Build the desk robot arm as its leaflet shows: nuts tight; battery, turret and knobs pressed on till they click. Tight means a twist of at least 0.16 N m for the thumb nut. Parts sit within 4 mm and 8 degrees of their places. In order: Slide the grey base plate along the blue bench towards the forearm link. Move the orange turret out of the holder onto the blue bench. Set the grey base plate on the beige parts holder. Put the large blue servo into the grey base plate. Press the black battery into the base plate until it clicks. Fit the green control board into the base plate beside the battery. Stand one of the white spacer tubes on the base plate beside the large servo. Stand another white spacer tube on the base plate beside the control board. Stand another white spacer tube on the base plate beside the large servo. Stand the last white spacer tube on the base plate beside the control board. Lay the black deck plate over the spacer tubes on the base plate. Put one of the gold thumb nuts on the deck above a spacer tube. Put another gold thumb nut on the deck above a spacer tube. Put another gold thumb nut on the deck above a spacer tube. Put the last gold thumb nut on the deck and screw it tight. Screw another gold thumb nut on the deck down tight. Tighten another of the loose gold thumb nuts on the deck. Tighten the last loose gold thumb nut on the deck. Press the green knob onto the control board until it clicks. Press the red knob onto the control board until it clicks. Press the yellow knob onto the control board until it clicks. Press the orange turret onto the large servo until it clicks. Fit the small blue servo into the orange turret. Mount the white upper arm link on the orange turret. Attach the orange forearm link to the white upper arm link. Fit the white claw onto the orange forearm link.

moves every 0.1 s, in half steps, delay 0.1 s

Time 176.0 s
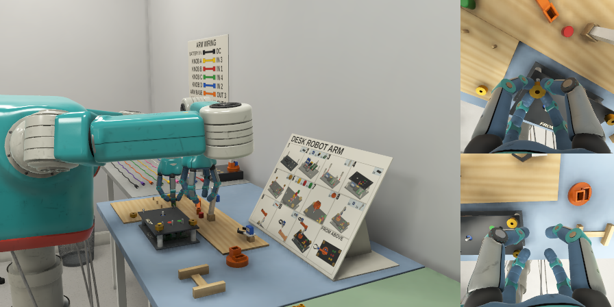C510 R479573513502600501464502407035t500476623i524500623m500524623r476500623e497522442 L456590565500600501599500515016t500515622i515500623m500486622r485500623e414541624

L498506499
L498506499i481501489r520501489
L498506499
L498506499i481501489r520501489
L498508499i481501489r520501489
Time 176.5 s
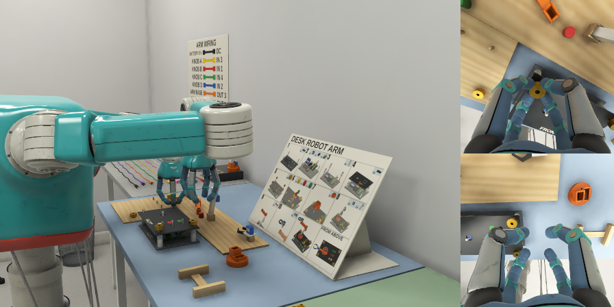C510 R479573513502600501464502407035t500476623i524500623m500524623r476500623e497522442 L456593565501600501599499515016t500515622i515500623m500486622r485500623e414542624

L498508499i481501489r520501489
L500504500i481501489r520501489
L498502499i481501489r520501489
Li481501489r520501489
Li481502489r519502489
L498498499i481502489r519502489
Li481502489r519502489
Li481502489r519502489
Li481502489r519502489
Lt500487493i481502489r519502489
Li481502489r519502489
Lt500488493i482502490m500516491r518502490
Lt500494497i491501496m500508496r509501496
Lt500501500i500500501m500500501r500500501
Lt500502500i501500500m500498500r498500500
Lt500503500i503500500m500497500r497500500
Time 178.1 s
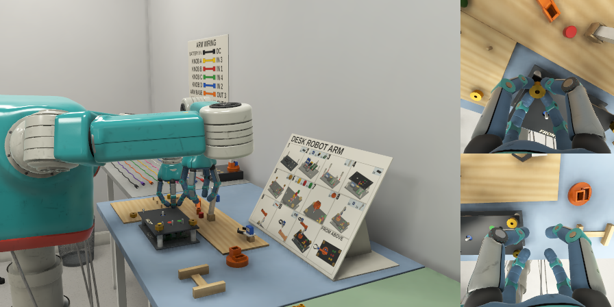C510 R479573513502600501464502407035t500476623i524500623m500524623r476500623e497522442 L456594565501600501599499515019t500516623i516500624m500484623r484500624e414543623

Lt500503500i503500499m500496499r497500499
Lt500503500i503500500r497500500
Li504500500r497500500
Li502500500m500499501
L500486500t500504500i505500500m500495501r495500500
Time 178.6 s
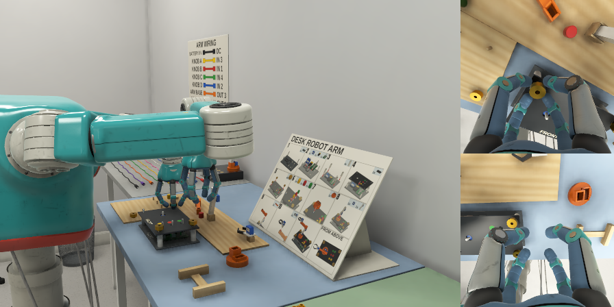C510 R479573513502600501464502407035t500476623i524500623m500524623r476500623e497522442 L456594565501600501599499515026t500520623i520500623m500481622r480500623e414544623

L498470499
L489464503
L473470508
L447484515500498500500
L420500523
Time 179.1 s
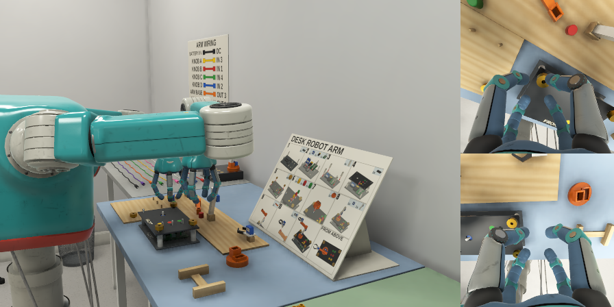C510 R479573513502600501464502407035t500476623i524500623m500524623r476500623e497522442 L452588566501600501599499515035t500524623i524500623m500476623r476500623e413540625

L406508527499498502500
L406510527
L417510524
L432508521
L451504515
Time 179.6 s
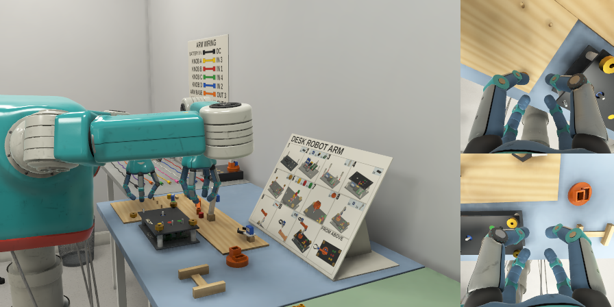C510 R479573513502600501464502407035t500476623i524500623m500524623r476500623e497522442 L429591573501600501599499517035t500524623i524500623m500476623r476500623e397542636

L468502510
L482500504500498500500
L493498501
hold
hold
L498516499
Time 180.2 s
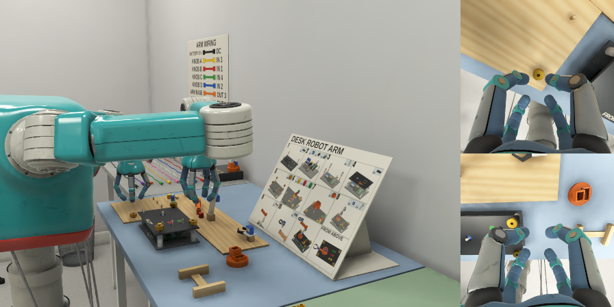C510 R479573513502600501464502407035t500476623i524500623m500524623r476500623e497522442 L423591575501600501598499518035t500524623i524500623m500476623r476500623e391542640

L497536496
L497548496
L499550497t500497501i495500500m500504500r504500500
L499540497502500501500t500496501m500505500r505500500
L498526499t500495500i495500500m500505500r505500500
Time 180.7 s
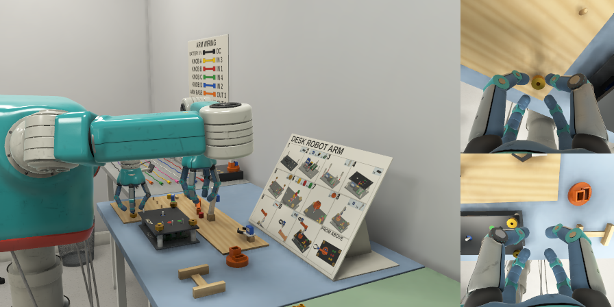C510 R479573513502600501464502407035t500476623i524500623m500524623r476500623e497522442 L423601574500600501598500518034t500524623i524500623m500476623r476500623e390548639

L498512499t500494500i494500500m500505500r505500500
Lt500494500i494500500m500505500r505500500
Lt500495500i494500500m500505500r505500500
Lt500494500i494500500m500506500r506500500
Lt500498499i497500499m500502499r503500499
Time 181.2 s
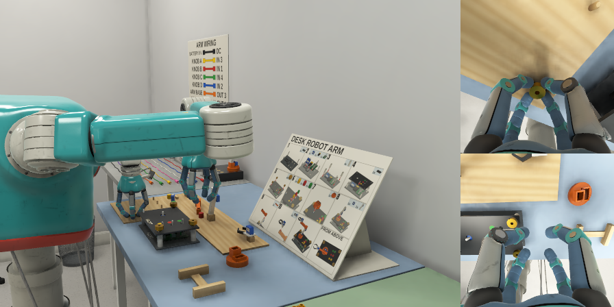C510 R479573513502600501464502407035t500476623i524500623m500524623r476500623e497522442 L423605574500600501598500518019t500516624i516500624m500483624r483500624e390551638

Lt500493496i490500494m500510495r510500495
Lt500488493i483500490m500517490r517500490
Lt500486492i480500488m500520488r520500488
L500496500
L500482500
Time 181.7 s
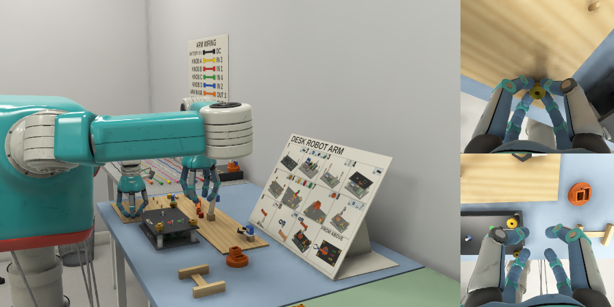C510 R479573513502600501464502407035t500476623i524500623m500524623r476500623e497522442 L423605574500600501598500518016t500514623i514500623m500485623r485500623e390551638

L502468496498496499500
L511456479498490499500
L523448460500486500500
L534446445500482500500
L537448438500482500500
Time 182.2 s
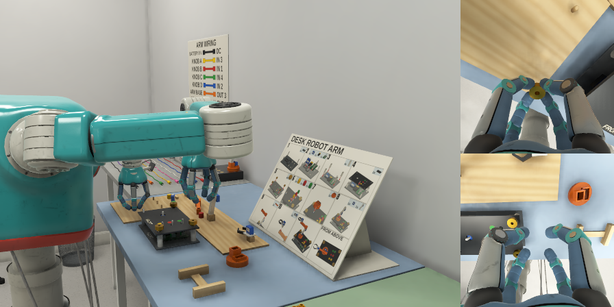C510 R479573513502600501464502407035t500476623i524500623m500524623r476500623e497522442 L426597570500600500597500524016t500514623i514500623m500485623r485500623e396548636

L533454443500484500500e570480454
L527464453500486500500e556468464
L520482467500488500500e536472474
L511500479500490500500e521482486
L503512490
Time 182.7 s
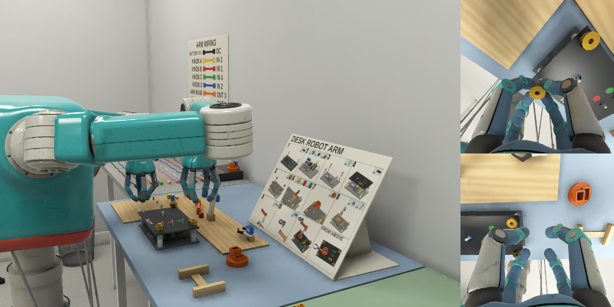C510 R479573513502600501464502407035t500476623i524500623m500524623r476500623e497522442 L434587557500600501593500538016t500514623i514500623m500485623r485500623e412542625

L499514497501498498500
L498508499
L498502499498500499500
hold
L498498499500500500500
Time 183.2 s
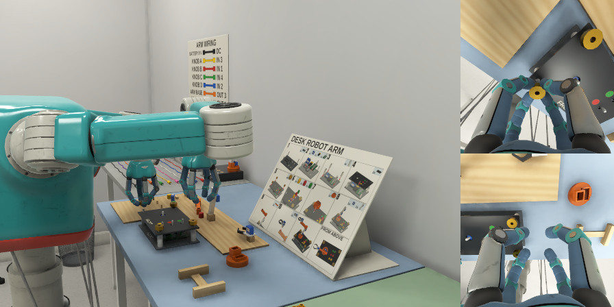C510 R479573513502600501464502407035t500476623i524500623m500524623r476500623e497522442 L435590555500600500592500540016t500514623i514500623m500485623r485500623e413542624

L498498499
L500500500
L500504500
L500506500
L500508500
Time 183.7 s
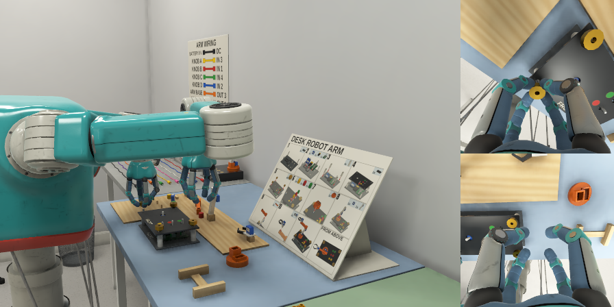C510 R479573513502600501464502407035t500476623i524500623m500524623r476500623e497522442 L435591555500600500592500540016t500514623i514500623m500485623r485500623e413543624

L500506500
L498506499
L498506499
L498508499
L498506499
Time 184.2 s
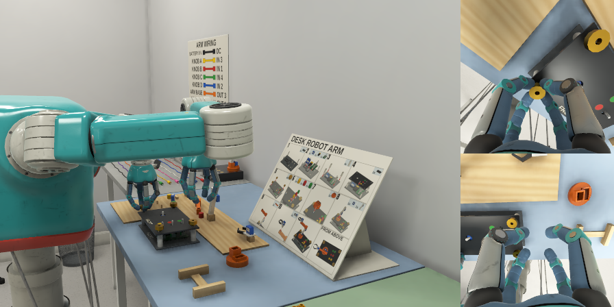C510 R479573513502600501464502407035t500476623i524500623m500524623r476500623e497522442 L435593555500600500592500540016t500514623i514500623m500485623r485500623e413544624

L498502499
hold
hold
R495502504500484500500
R494508508500468500500
R494510511498462499500
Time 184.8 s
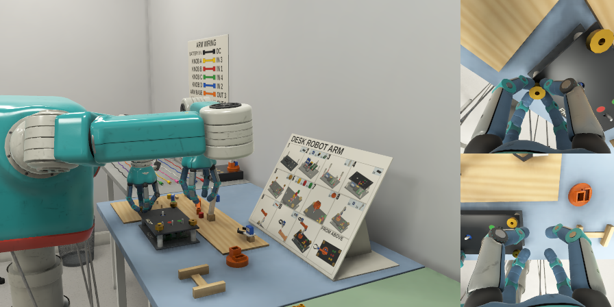C510 R479574514502600501469502405035t500476623i524500623m500524623r476500623e497522443 L435594555500600500592500540016t500514623i514500623m500485623r485500623e413545624

R494508511498462499500
R493508510500462500500 L499500502498500499500
R493510510500462500500
R493510510500460500500
R494510511500460500500
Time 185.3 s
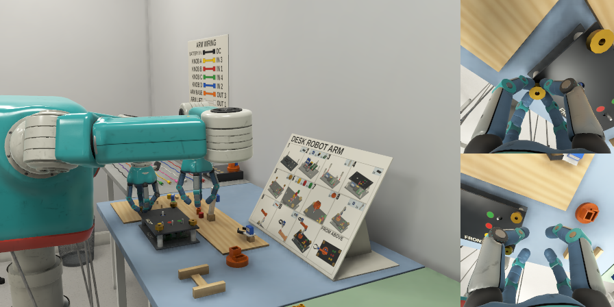C510 R477577516502600501504501400035t500476623i524500623m500524623r476500623e497524446 L435594555501600500592500540016t500514623i514500623m500485623r485500623e412545625

R494508511500462500500
R492508511498462499500
R493510510498462499500
R494510511500462500500
R494510511500462500500
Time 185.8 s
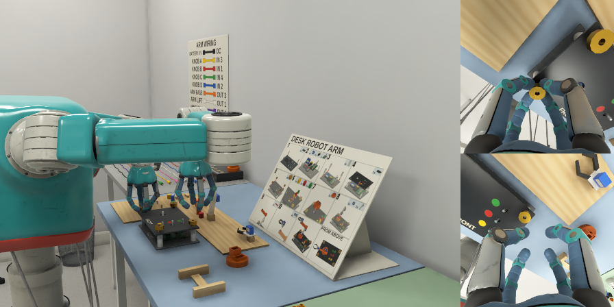C510 R476580519501600500540500408035t500476623i524500623m500524623r476500623e497527450 L435594555501600500592500540016t500514623i514500623m500485623r485500623e412545625

R493508510500462500500
R493508510500462500500
R494508511500462500500
R494508511498462499500
R493510510498462499500
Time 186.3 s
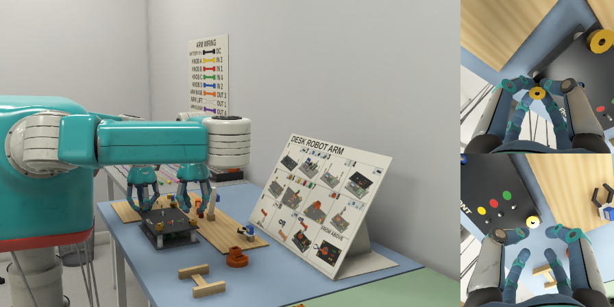C510 R474583522501600501570500429035t500476623i524500623m500524623r476500623e496529453 L435594555501600500592500540016t500514623i514500623m500485623r485500623e412545625

R493510510500462500500
R494510511500462500500
R494510511500462500500
R494510511500462500500
R494510506500462500500
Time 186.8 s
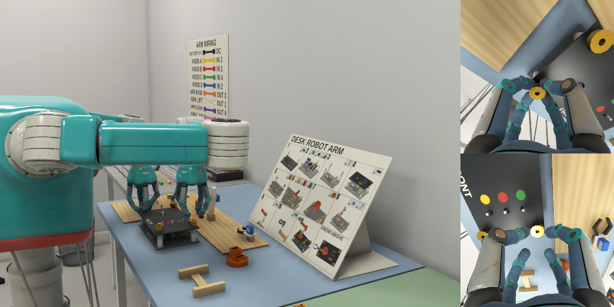C510 R473587525501600500591499459035t500476623i524500623m500524623r476500623e496530456 L435594555501600500592500540016t500514623i514500623m500485623r485500623e412545625

R495510504500462500500
R499514502500464500500
R500516500500468500500
R498518499500480500500
R498518499
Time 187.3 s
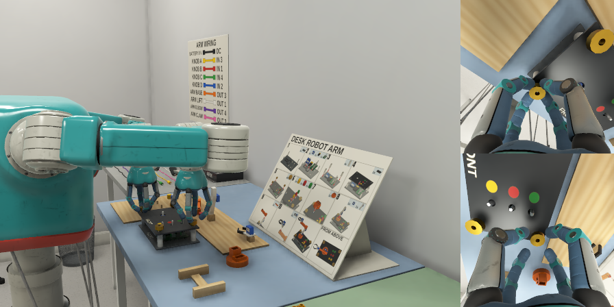C510 R472591526501600500600499492035t500476623i524500623m500524623r476500623e495532457 L435594555501600500592500540016t500514623i514500623m500485623r485500623e412545625

R498512499
R500502500500500500500
hold
hold
R500496500t500505500i496500500m500495500r505500500 Li482500490m500518490
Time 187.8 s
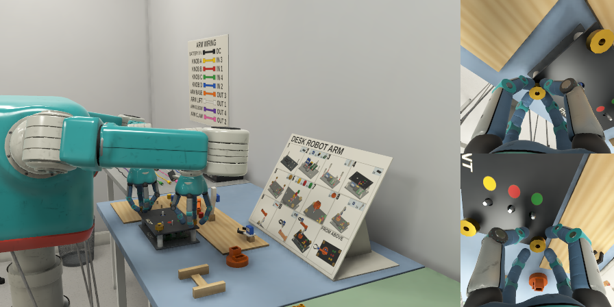C510 R472594526500600500600500495035t500476623i524500623m500524623r476500623e495534457 L435594555501600500592500540016t500514623i514500623m500485623r485500623e412545625

R503496499t500506500i489500500m500494500 Lt500488494i483500491m500517491r518500490
Rt500506500i492500500r506500500 Lt500489494i484500492m500516492r517500491
Rt500506500m500494500r506500500 Li485500492m500515492r516500491
R498498499t500505500i496500500m500494500r506500500 Lt500490495r516500492
R498500499500508500500t500503498i495500498m500496498r504500498 L498500499500508500500m500514493r515500492
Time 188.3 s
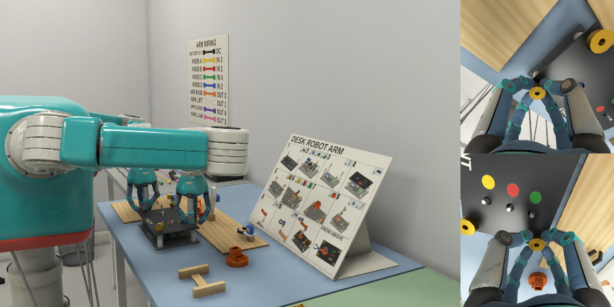C510 R473593526500600500600500495021t500483624i517500624m500518624r482500624e495534457 L435594555501600500592500540016t500514623i514500623m500485623r485500623e412545625

R500500500500546500500t500506496i490500495m500492495r508500495 L498500499502546501500i486500493
R500500500500588500500t500508495i486500492m500488493r512500493 L498500499502588501500
R498500499500606500500i487500493m500489494 L498500499500608500500
R498498499500610500500t500508496 L497498501500612500500
R498496499500612500500 L497498501500612500500
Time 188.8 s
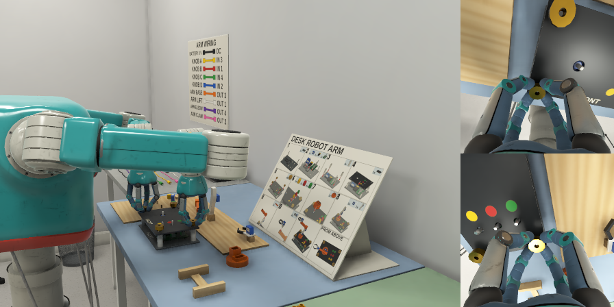C510 R473594526500600500577500436017t500484622i515500622m500515622r484500622e495535457 L435594555500600500597500477016t500514623i514500623m500485623r485500623e413542625

R498498499500612500500 L497500501500612500500t500490495
R498498499500612500500 L497500501500612500500m500513493
R498496499500612500500 L497498501502612501500i487500493r514500492
R498498499500612500500 L499498502502612501500
R498498499501610498500 L499500502500612500500e502478501
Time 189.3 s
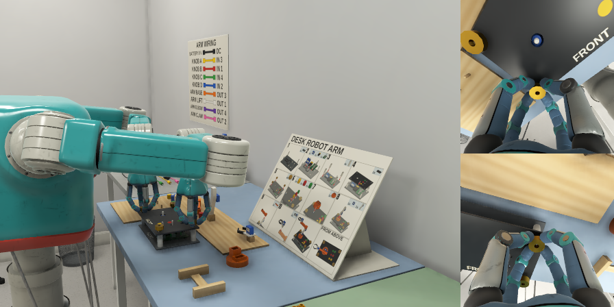C510 R473594526500600500483500401017t500484622i514500622m500515622r484500622e495539457 L435594555500600500530500404016t500514623i514500623m500485623r485500623e414538625

R497496501501612498500 L499498502500614500500i486500492m500514493r515500492
R497498501500612500500 L499498502501614498500t500489494i485500492m500515493r516500492
R499498502500610500500 L499498502500612500500i484500492m500515492
R499496502500612500500t500509495i485500492m500488494r514500493 L499498502502612501500t500488494
R500496500500612500500t500508496i486499493m500489495r513499494 L499498502503612499500i484500491m500516492r517500491
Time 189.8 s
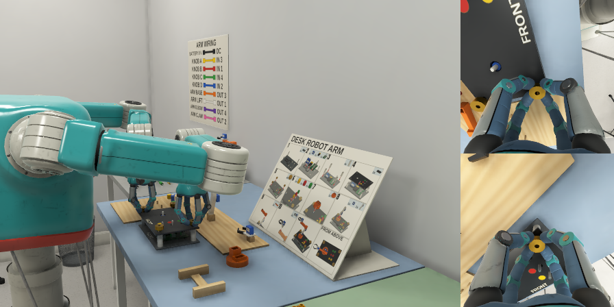C510 R473594526501600500406501465017t500485622i515500622m500515622r484500622e494542457 L435594555500600499432500427016t500514623i514500623m500485623r485500623e414533625

R500498500500612500500t500507497i489500494m500491496r510500495e498508499 L499498502500612500500t500491496i487500494m500512494r513500494
R500498500500612500500t500502499i496500498m500497498r504500498 L499498502500612500500t500497498i495500498m500504498r504500498
R500496500500596500500t500499500i501500500m500501500r499500500 L499498502502596501500t500501500i501500500m500499500r499500500
R500498500500520500500t500498500i502500500m500502500r498500500 L499498502502518501500t500502500i502500500m500498500r498500500
R500498500500436500500t500497500i503500500m500503500r497500500 L500498500500436500500t500503500i503500500m500497500r497500500
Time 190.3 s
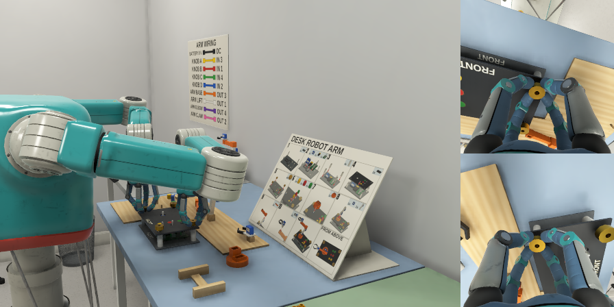C510 R473594526500600500413500549020t500483622i517500623m500517622r483500622e494545457 L435594555500600500400500504020t500516623i517500623m500483623r484500623e415530624

R498496499500396500500t500497500i503500500m500503500r497500500 L500498500499396497500t500504500i504500500m500496500r496500500
R498496499500388500500 L500498500500388500500t500506500i505500499m500495500r495500500e498508504
R498498499500388500500t500498500i503500500m500502500r498500500 L498498499500388500500m500497500
R498498499500388500500t500498500i503500500m500502500r498500500 L498498499500388500500i503500500m500498500
R497496501500390500500 L498496499498390499500i501500500
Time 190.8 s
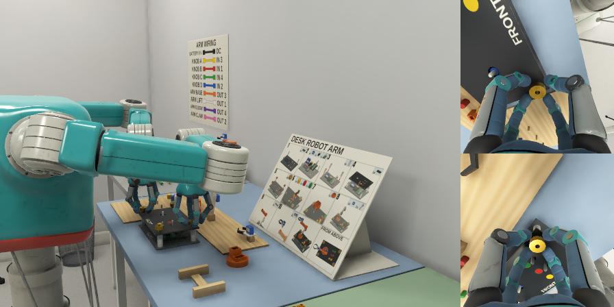C510 R473594526500600500408500461027t500480622i520500623m500520622r480500622e494542457 L435595555500600500435500424030t500522623i522500623m500479623r479500623e415532625

R498496499500390500500t500498501m500502501r498500501 L498498499498390499500t500499500
R498498499500390500500 L498498499501390498500t500499500
R498498499500388500500 L498498499500388500500
R498496499500388500500 L500496500500388500500
R498496499500388500500 L500498500500388500500
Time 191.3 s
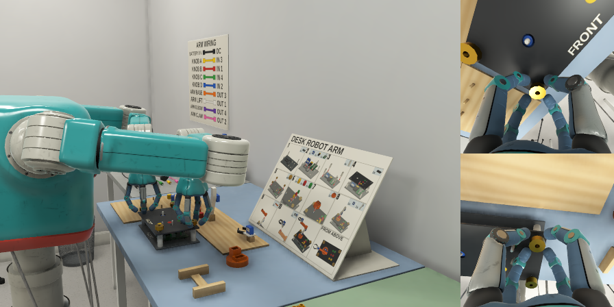C510 R473594526500600500487500401031t500478623i522500623m500522623r478500623e495538457 L435594555500600500533499406030t500522623i522500623m500478623r478500623e414537625

R500498500500388500500 L498498499500388500500
R500498500500390500500 L498498499500390500500
R498498499500388500500 L498498499500390500500
R498498499500388500500 L498498499501390498500
R498496499500390500500 L498498499501388498500
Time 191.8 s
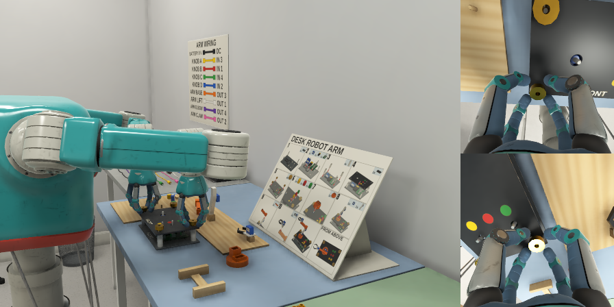C510 R473594526500600500580499440031t500477623i522500623m500522623r478500623e495535457 L435595556500600500598500481030t500522623i522500623m500478623r478500623e413542625

R498496499500390500500t500505500i497500500m500495500r505500500 L498496499500388500500t500496500i497500500m500504500r503500500
R498498499500388500500t500506500i496500500 L498496499500388500500t500495500i496500500m500505500r504500500e496516498
R498498499500396500500t500506500m500494500r506500500 L498498499500396500500t500495500i496500500
R500496500500436500500t500505500i496500501m500494500r506500500 L498498499500436500500t500495500i496500500m500505500r504500500
Ri496500501 L498498499500478500500i496500500m500505500r504500500
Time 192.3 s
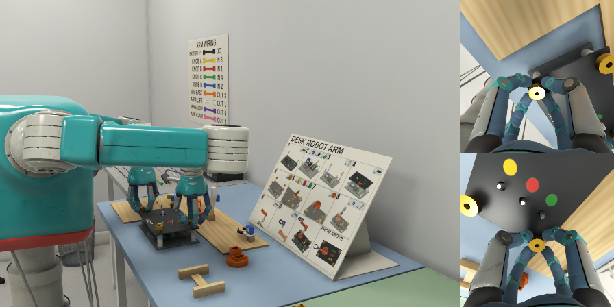C510 R473594526500600500595500532021t500483624i518500623m500517623r482500623e495533457 L435594555500600500570500571021t500517623i519500623m500482623r481500623e412547624

R500498500500496500500t500502499i499500499m500498499r502500499 Li496500500m500502500r504500500
Rt500507496i492500495m500492495r509500495 Lt500495497i494500497m500507496r506500497
Rt500511494i488500493m500487492r513500492 Lt500490494i488500493m500514492r513500493
R498496499500508500500t500508496i492500496m500490495r510500495 L498498499500508500500t500488493i485500492m500518490r516500491
R498496499500548500500t500510495i490500495m500488494r512500494 L498498499500546500500t500488494i486500492m500518490r517500491
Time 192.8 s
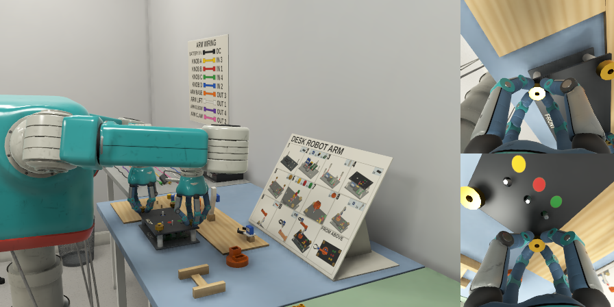C510 R473594526500600500593500536016t500485623i515500622m500515622r485500623e495533457 L435595555500600500568500574017t500514623i514500622m500484623r484500622e412547624

R498496499500588500500 L498496499500588500500t500492496i491500496m500513494r511500495
R498496499501606498500r513500494 L498496499500606500500
R500496500501612498500 L498496499500610500500
R500496500500612500500 L498496499500612500500i491500495m500513493r512500494
R500496500500612500500t500511495i489500495m500487494r514500493 L497496501500612500500
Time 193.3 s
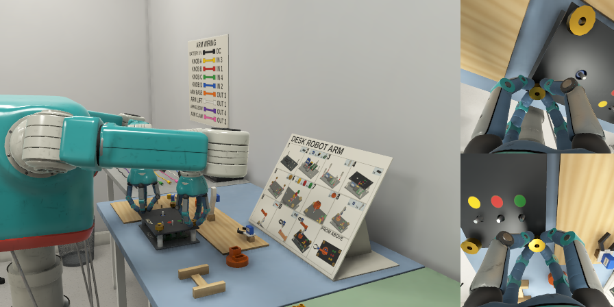C510 R473594526500600500588500453016t500485623i515500622m500515622r485500623e495535457 L435595555500600500600500498016t500515623i515500622m500485623r484500622e413544624

R500496500500612500500t500512494i487500494m500485492r516500492 L497496501500612500500e504474502
R500496500501610498500t500514493i486500493m500483491r518499490 L497496501500612500500t500490495i489500495m500515493r513500493
R500496500501610498500t500514492i485499492m500482490r519499489 L497496501500610500500t500488494i487500494m500516492r515500492
R498496499500612500500 L497496501500610500500t500487493i485500492m500518490r517500490
R500496500500612500500 L497496501500612500500r517500491
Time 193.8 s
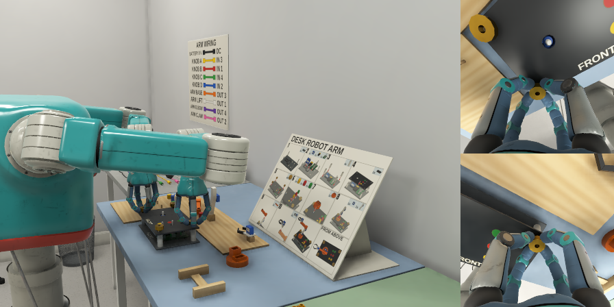C510 R473594526500600500504500400016t500485623i515500622m500515622r485500623e495537457 L435595555500600500548499413016t500515623i514500622m500485623r484500622e413538625

R500496500501612498500t500512494i488499494m500485492r516499491 L497496501503612499500
R498496499501612498500t500510495i491499496m500486493r514499493 L499496502503612499500
R498496499500612500500t500511494i489499495m500484492r516499492 L499496502500612500500
R500496500500610500500t500511494i490499495m500486493r514499492 L499496502500610500500
R500496500500610500500t500510495i491499496m500487494r513499493 L499496502502610501500
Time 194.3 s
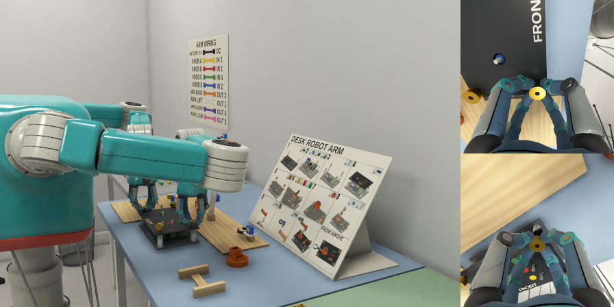C510 R473594526500600500415500447016t500485623i515500622m500515623r485500623e494541457 L435595555501600500448500414016t500515623i514500622m500485622r485500622e414534625

R498496499500612500500i490499495m500486492r514499492 L499496502502612501500
R498496499500612500500t500508496i492499496m500488494r511499494 L499496502500612500500t500490495i489500494m500514493r512500494
R498496499500612500500t500503499i497500499m500496499r504500499e498508499 L499494502500610500500t500497498i496500498m500505498r504500498e503478499
R498496499500596500500t500499500i501500500m500501500r499500500 L499494502501596498500t500501500i501500500m500499500r499500500
R498496499500518500500t500498500i502500500m500502500r498500500 L500496500501518498500t500502500i502500500m500498500r498500500
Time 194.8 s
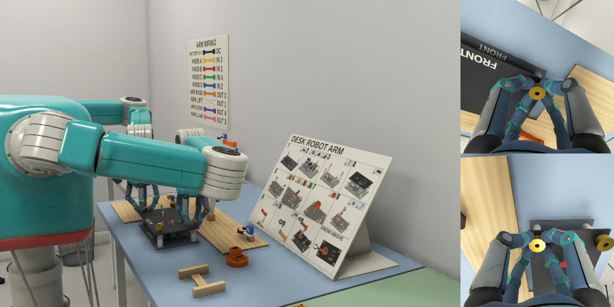C510 R473594526500600500411500545017t500484623i516500623m500515623r485500623e494545457 L435595555500600500400500500017t500515623i515500622m500484623r484500622e415530625

R498496499500436500500t500497500i503500500m500503500r497500500 L498496499500436500500t500503500i503500500m500497500r497500500
R500496500500398500500t500496500i504500500m500504500r496500500 L498496499500398500500t500504500i503500500m500496500r496500500
R498498499500388500500t500496500i505500500m500505500r495500500 L498498499500388500500i503500500
R498498499500388500500t500497500i503500501 L498498499500388500500t500503500r498500500
R498498499500390500500 L500498500498390499500t500502500i502500500m500498500
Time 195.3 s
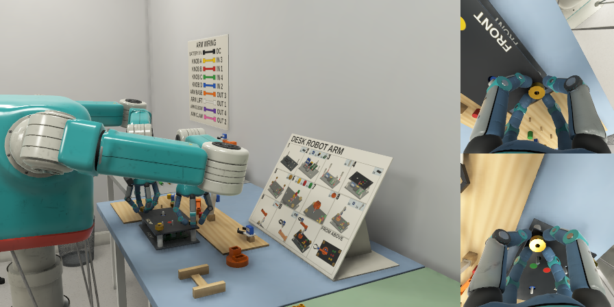C510 R473594526500600500402500481027t500479623i521500623m500520623r480500623e494542457 L435595555500600500421500439027t500520623i519500622m500480623r480500622e415532625

R498496499500390500500t500499500i501500500 L498498499498390499500i502500500r499500500
R498496499500388500500 L498498499500388500500t500501500i502500501r498500501e499508502
R498496499500388500500 L498498499500388500500m500499500
R498498499500390500500 L498498499500388500500
R500498500501388498500 L497496501500390500500
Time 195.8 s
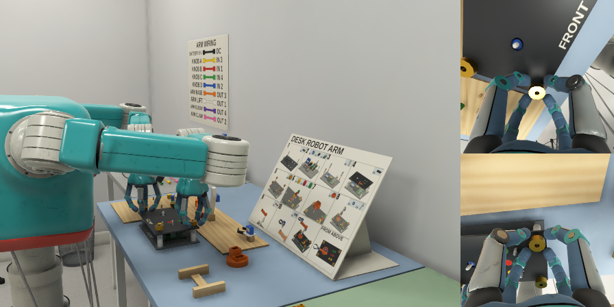C510 R473594526500600500467500405030t500478623i522500623m500522623r478500623e495539457 L435595555500600500513500401030t500522623i522500623m500478623r478500623e414535625

R500496500501388498500 L500496500500390500500
R498496499500388500500 L498498499500388500500
R498498499500390500500 L498498499501388498500
R498498499500390500500 L498498499501390498500
R498496499500388500500 L498498499500390500500
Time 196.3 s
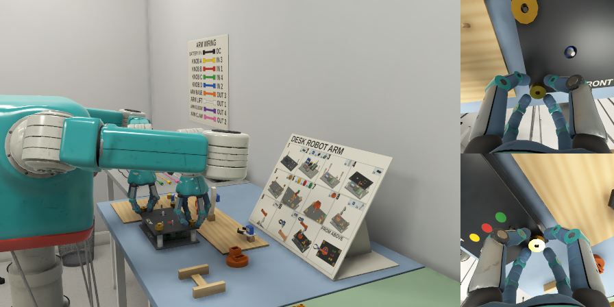C510 R473594526501600500565500424030t500478623i522500623m500522623r478500623e495536457 L435595556500600500592500462030t500522623i522500623m500478623r478500623e413540625

R498496499500390500500 L498498499500390500500
R498498499498390499500t500505500i497500500m500496500r504500500 L498498499500388500500t500496500i495500500m500504500r504500500
R498498499498388499500t500506500i496500500m500495500r505500500 L498496499500388500500i494500500m500505500r505500500
R500496500500396500500m500495500 L498498499498396499500t500496500m500505500r505500500
R500496500500436500500t500505500i496500500m500495500r505500500 L498498499501436498500t500496500i494500500m500505500r506500500
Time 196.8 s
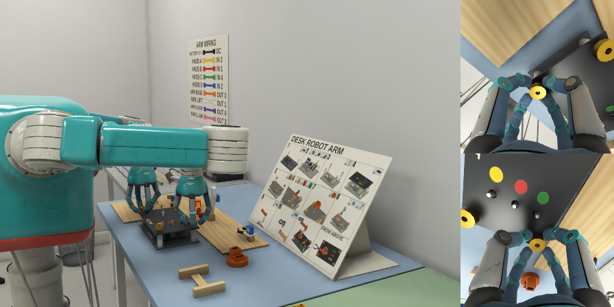C510 R473594526501600500598499518023t500483623i520500623m500519623r481500623e495533458 L435594556500600500580500560024t500519623i518500624m500481623r481500623e412546624

R498498499500476500500t500501500i496500501m500495500r505500500 L498498499500478500500t500496500m500505500
Ri496500500 L500496500500496500500t500497498i494500497m500505497r506500497
Rt500505497i496500498m500495497r505500497 Lt500494497i489500494m500510495r511500494
R498498499500510500500t500510495i490500494m500489494r511500494 L498498499500508500500t500492495i487500492m500512493r513500492
R498498499500548500500t500513493i487500492m500485491r515500491 L498496499500546500500r513500493
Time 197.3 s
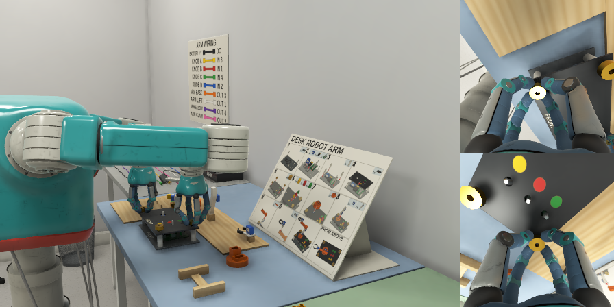C510 R473594526500600500593500536018t500484623i516500623m500515623r484500623e495532457 L435595555500600500568500574018t500516622i515500623m500485623r484500623e412548624

R498496499500588500500t500512495m500486493r514500493 L498496499500588500500
R500496500500608500500t500510495i490500495m500488494r512500494 L498496499501608498500
R500496500500610500500 L498494499501612498500e505472503
R498496499501610498500 L498494499500612500500
R498496499501612498500t500512494i488500494m500486492r514500493 L498496499502612501500
